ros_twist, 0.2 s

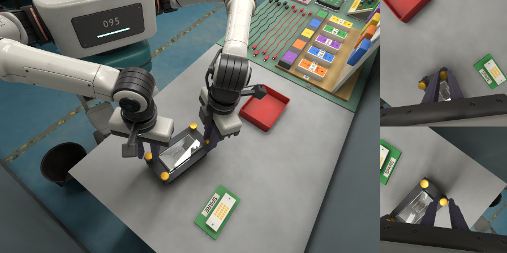R 509 -72 77, 0 0 -100, -70 -72 0, 30. L 555 101 77, 0 0 -100, 98 -19 0, 21. Base. Camera 763 -142 613, -43 34 -84, 53 85 7

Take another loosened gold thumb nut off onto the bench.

right_twist: {linear: {x: 0.000, y: -0.001, z: -0.001}, angular: {x: 0.00, y: 0.00, z: 1.81}}
right_gripper: {position: 0.000}
left_twist: {linear: {x: 0.001, y: 0.001, z: 0.005}, angular: {x: 0.02, y: 0.04, z: 2.04}}
left_gripper: {position: 0.000}
cmd_vel: {linear: {x: 0.000, y: 0.000}, angular: {z: 0.00}}
